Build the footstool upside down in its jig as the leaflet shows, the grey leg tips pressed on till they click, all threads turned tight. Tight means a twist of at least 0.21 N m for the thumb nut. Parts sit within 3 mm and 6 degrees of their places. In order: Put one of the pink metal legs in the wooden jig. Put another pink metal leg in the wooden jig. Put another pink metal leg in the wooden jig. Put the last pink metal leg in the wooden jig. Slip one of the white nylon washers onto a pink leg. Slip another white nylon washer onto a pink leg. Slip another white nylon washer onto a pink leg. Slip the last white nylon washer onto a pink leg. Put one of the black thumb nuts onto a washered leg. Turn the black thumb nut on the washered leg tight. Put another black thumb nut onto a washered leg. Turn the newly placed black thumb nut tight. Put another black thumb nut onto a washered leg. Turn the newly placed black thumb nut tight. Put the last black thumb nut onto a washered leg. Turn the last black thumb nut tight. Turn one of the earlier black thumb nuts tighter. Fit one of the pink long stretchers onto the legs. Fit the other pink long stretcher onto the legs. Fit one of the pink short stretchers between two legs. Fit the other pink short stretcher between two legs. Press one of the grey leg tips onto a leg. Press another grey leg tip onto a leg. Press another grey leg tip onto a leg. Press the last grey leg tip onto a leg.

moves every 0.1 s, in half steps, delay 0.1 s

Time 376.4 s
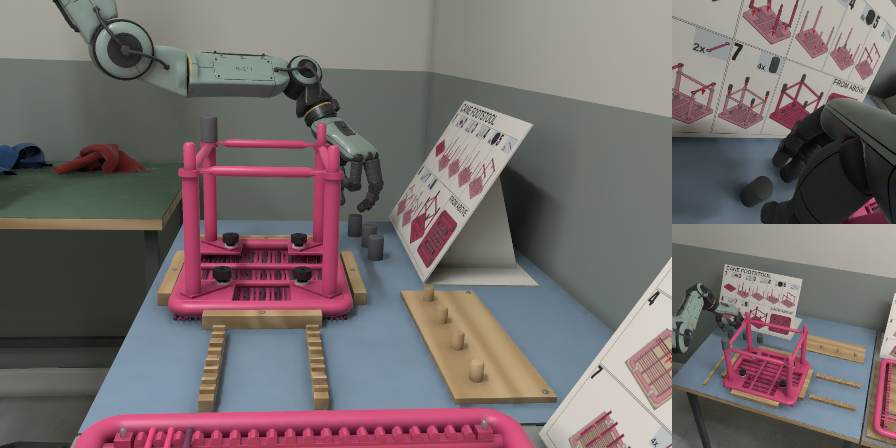C515 R509575569500600500581500441039t519527649i531586650m508586650r487548579e404505547

R506532506
R502530502
R498526500
R498514500
R500504500
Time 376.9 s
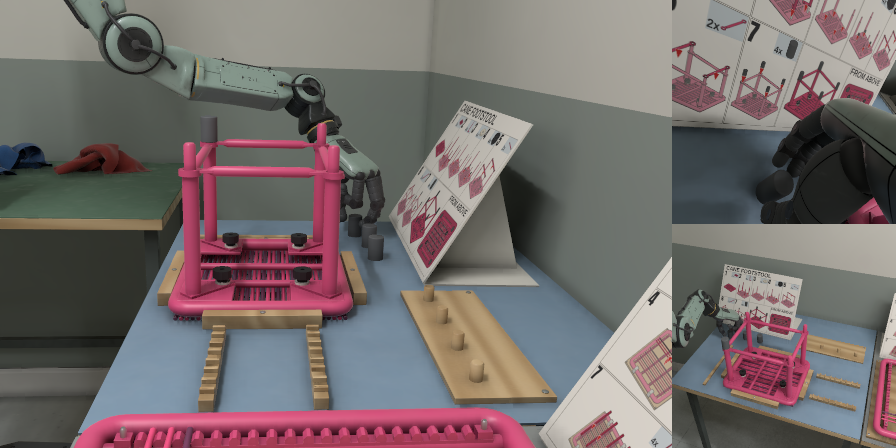C515 R510583570500600500581500441039t519527649i531586650m508586650r487548579e408503549

hold
Rt500503500i500498500m500498500
Rt500506500i500494500m500495500
hold
Rt500505500i500494500m500495500
Rt500505500i500494500m500495500
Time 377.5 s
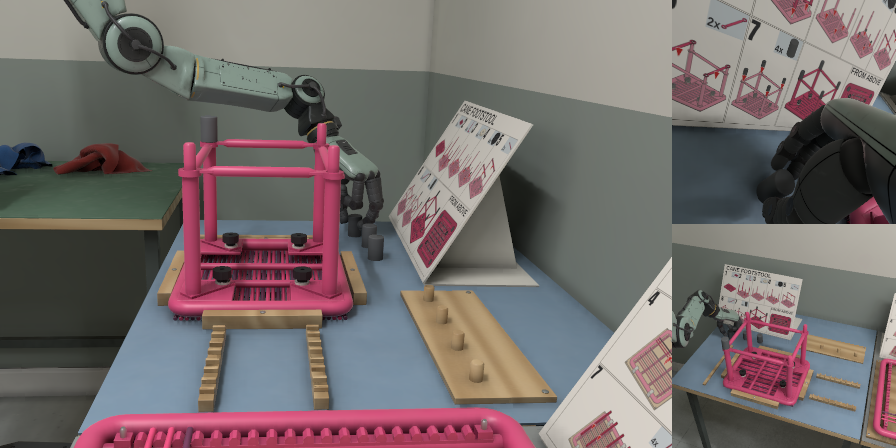C515 R510583570500600500581500441029t519532649i531580650m508582650r487548579e408503549

Ri500494500m501495500
Rt500504500i500494500m501495500
Rt500500499i500499500m500495500
Rm500494500
Rt500502499i499497499m500499499
